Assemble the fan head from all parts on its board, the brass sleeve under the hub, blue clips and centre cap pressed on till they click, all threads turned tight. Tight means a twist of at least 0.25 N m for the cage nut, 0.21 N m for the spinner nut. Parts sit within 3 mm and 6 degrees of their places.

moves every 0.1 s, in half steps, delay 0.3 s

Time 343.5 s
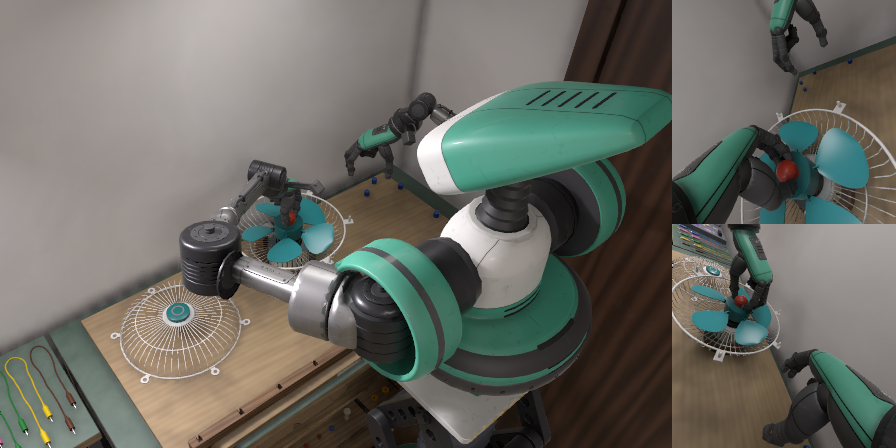C542 R530734558500600500402500518076t515501624i524592625m506592625r490540566l479539560e624706514 L482740523499600499471499404022t516472624i525436625m505434625r491460558l479460553e459674419

L500496503500592500500
L501496504500576500500r500499499l500499499
L503496503501554501500
L503496500501528501500
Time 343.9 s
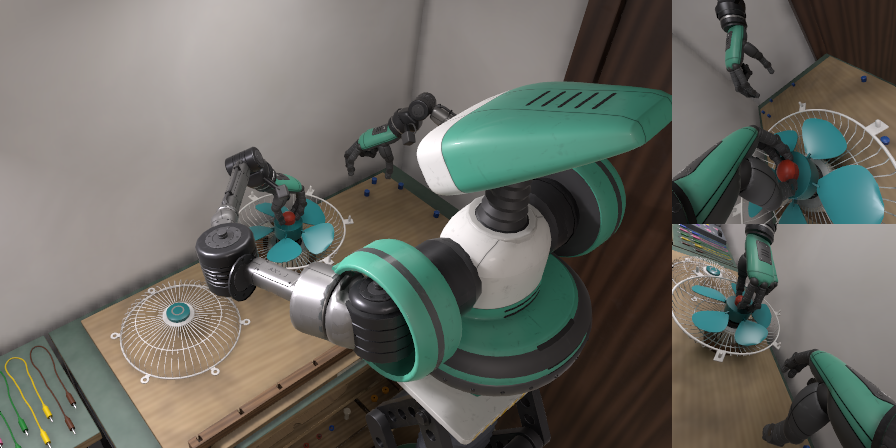C542 R530734558500600500402500518076t515501624i524592625m506592625r490540566l479539560e624706514 L481740523500600500421499438022t516472624i525436625m505435625r490459557l478459552e466681428

hold
L500496500499502501500
hold
hold
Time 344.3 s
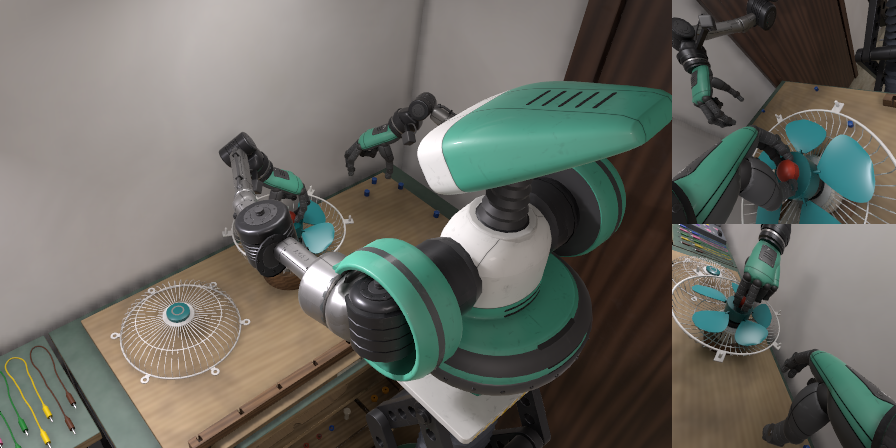C542 R530734558500600500402500518076t515501624i524592625m506592625r490540566l479539560e624706514 L482740523501600501403501475022t516472624i525436625m505435625r490458556l478458551e478681441

L501496501t504465485i495519493m500516493r500499499
Lt502479493i497511496m500510496
L500496500500496500500t500496499i500502499m500502499r500500501
L501496501500488500500t500501500i502500500m500499500r500501501
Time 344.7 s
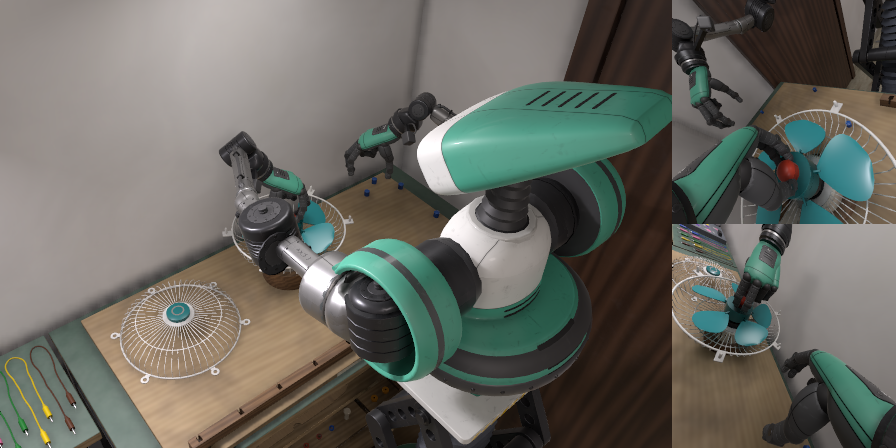C542 R530734558500600500402500518076t515501624i524592625m506592625r490540566l479539560e624706514 L482740523500600500403500476022t516472624i525436625m505435625r490458556l478458551e480680442

L501496501500474500500t500501500i501499500m500499500
L500498500500452500500t500501500i500498500m500498500
L499500499501426501500t500500499i500497500m500497500e424500418
L499500496501410501500t500503499i499494500m500494500r500501502l500501502
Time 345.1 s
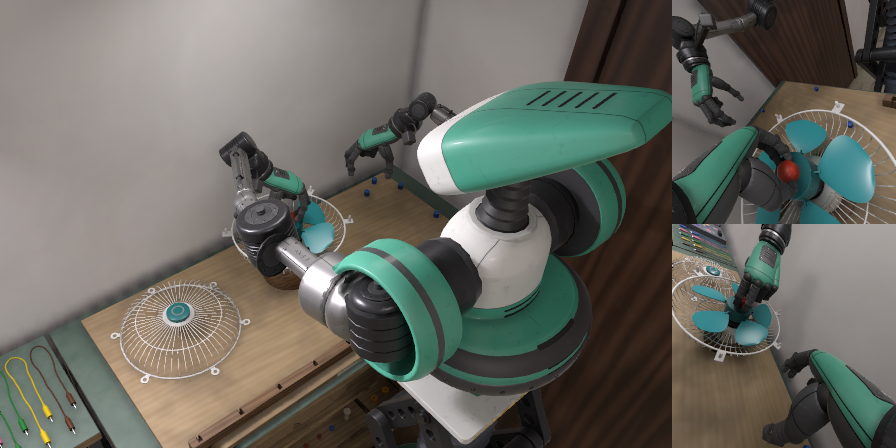C542 R530734558500600500402500518076t515501624i524592625m506592625r490540566l479539560e624706514 L482740523500600500404500472025t516475624i526435625m505434625r490458556l478458551e478681440

L500498494501410499500m501496500r500502503l500501503
L503498497501414499500t500502500i499496500r500501506l501502506
L503500500501418499500i499498500m501499500r500500504l500501504
L503500500500422497500r500500503l500500503
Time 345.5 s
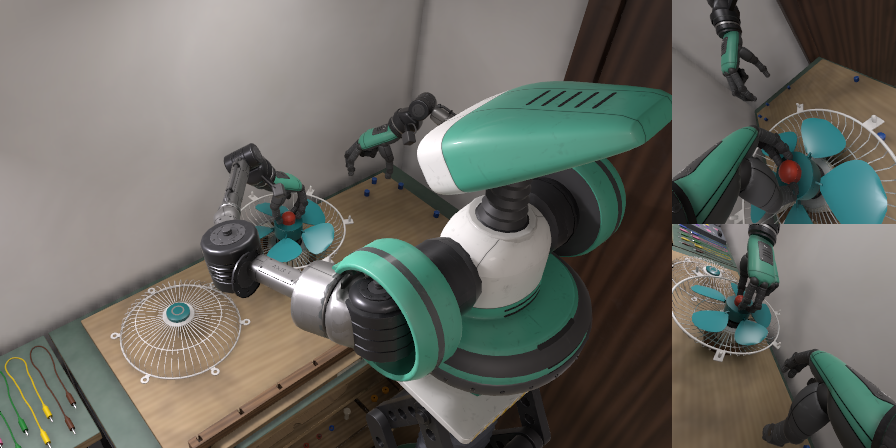C542 R530734558500600500402500518076t515501624i524592625m506592625r490540566l479539560e624706514 L481740523499600500429499430031t515477624i526432625m505431625r490459557l478458551e464681426

L504500499499422499500r500500502l500500502e497506492
L501500499499414501500r500500502e507542499
L497500500500402500500r500500502
L496498501500398500500r500500502l500500501
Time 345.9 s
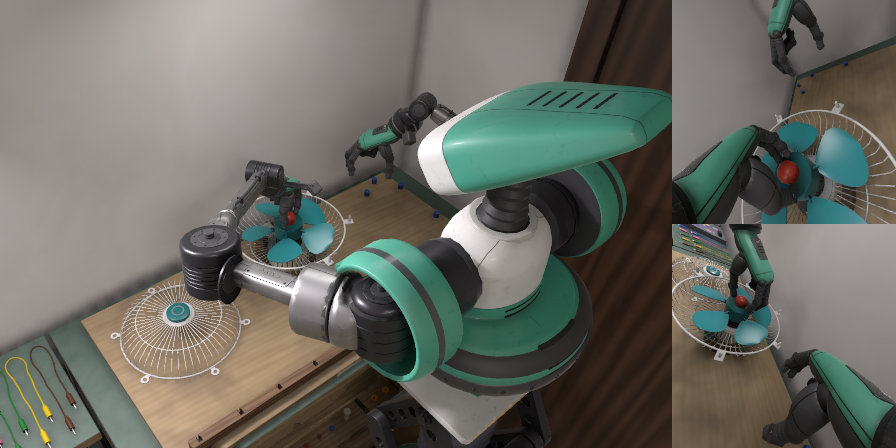C542 R530734558500600500402500518076t515501624i524592625m506592625r490540566l479539560e624706514 L482740523500600500481500402037t515480624i524428625m506428625r490460562l478460556e458674418

L497496503500398503500r500500502
L499500501499396501500
L500500500499402501500l501501501e555510566
L500500500499420501500
